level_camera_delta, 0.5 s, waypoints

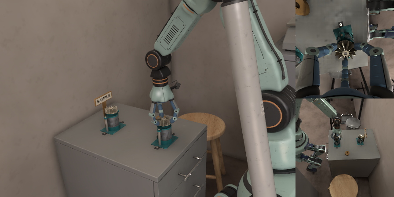R 30 521 985, 3 100 0, 18 0 -98, 49, tips 0 -30 146, 29 18 146, -28 18 146. Base. Camera 624, -3 40 92, 100 6 0

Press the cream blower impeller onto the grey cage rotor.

R500518500500500500485t500536479i456473467m543474468
